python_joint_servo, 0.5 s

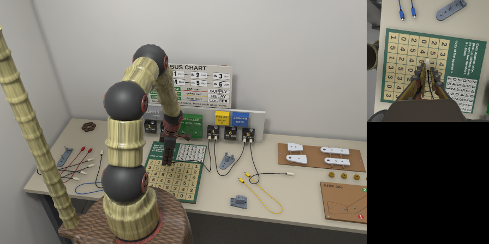R joints -3 27 53 78 24 26 -124, 543 78 80, -5 17 -98, 97 26 0, 12. Torso joints 355. Base. Camera -543 -373 1264, 74 24 -63, 27 -96 -5
arm.servo_j([-0.055, 0.467, 0.933, 1.356, 0.415, 0.452, -2.158])
arm.gripper.move(0.012)
torso.move(0.355)
base.move(0.000, 0.000, 0.000)

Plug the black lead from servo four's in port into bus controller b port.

arm.servo_j([-0.019, 0.502, 0.874, 1.345, 0.436, 0.429, -1.840])
arm.gripper.move(0.000)
